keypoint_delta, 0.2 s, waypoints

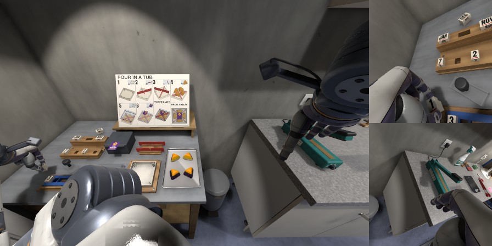R 264 219 216, 0 100 0, 73 0 68, 96, tips 15 -12 123, 21 106 124, 4 106 125, -13 107 122, -28 104 102. L -601 451 308, -1 100 0, 53 0 -84, 11, tips 15 -29 124, 15 -64 125, 7 -45 62, -10 -41 57, -22 -41 51. Base. Camera 550, 0 60 80, 100 0 0

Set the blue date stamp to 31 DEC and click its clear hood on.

L518506488489500506513500493t501484495i502515495m500500500r500499499l501501500 B500500500
